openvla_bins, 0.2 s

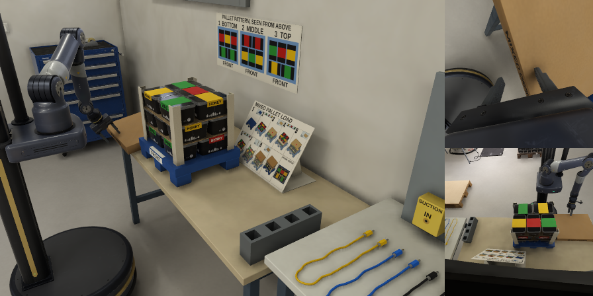R -604 -66 1996, 43 66 61, 73 -65 19, 67. Base. Camera 841, -2 -90 -44

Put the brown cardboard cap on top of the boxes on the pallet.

126 124 125 136 133 117 153 128 128 128
